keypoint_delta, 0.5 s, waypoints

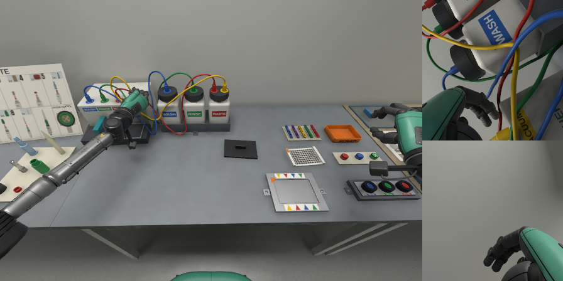R 450 311 358, 18 57 80, 12 -82 56, 22, tips 15 28 124, 24 65 125, 7 65 125, -10 40 66, -21 39 60. L -314 393 607, -54 10 83, -83 10 -55, 43, tips 15 -17 124, 24 -76 125, 6 -74 125, -10 -40 66, -21 -39 59. Base. Head 0 43. Camera 567, 0 73 68, 100 0 0

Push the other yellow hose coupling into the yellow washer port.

R499500500502504497502496502t500500500i500501500m500501500r500501500l500500500 L478429433490550478501502505t500508501i501492500m500489500r500500500l500500500 B500500501 E500498
